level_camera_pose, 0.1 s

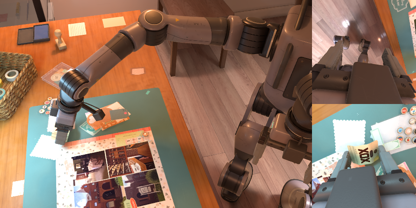R -283 755 595, -35 94 1, 0 -1 100, 66. L 264 561 351, 0 100 0, -90 0 43, 94. Camera 1547, 0 73 68, 100 0 0
R429689399465594501500499600066 L566640338500600500410500543094

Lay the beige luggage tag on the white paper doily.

R422691393459591501502500600066
